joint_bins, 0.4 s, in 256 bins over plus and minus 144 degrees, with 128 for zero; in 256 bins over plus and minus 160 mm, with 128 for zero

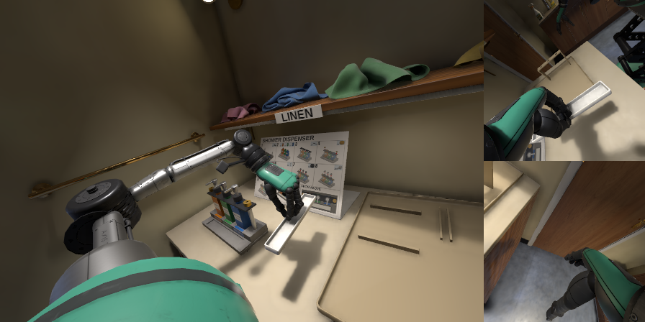R joints 37 54 -10 144 47 -101 46, 448 -217 94, 0 0 -100, 100 1 0, 96, tips 15 -12 123, 21 106 124, 4 106 125, -13 107 122, -28 104 102. L joints 75 113 -54 105 138 -80 -72, 383 450 154, 1 0 -100, -42 91 0, 0, tips 15 -41 123, 24 -53 125, 6 -53 125, -10 -43 56, -22 -42 51. Torso joints 123. Base. Head 67 9. Camera 176 85 440, 32 91 -27, 88 -39 -27

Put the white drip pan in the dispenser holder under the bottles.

128 128 128 128 128 128 128 255 128 128 128 128 128 128 128 128 128 128 128 128 128 128 128 139 146 120 135 129 128 134 1 128 128 128 128 128 128 128 128 128 128 128 128 128 128 128 127 128 128 128 128 128
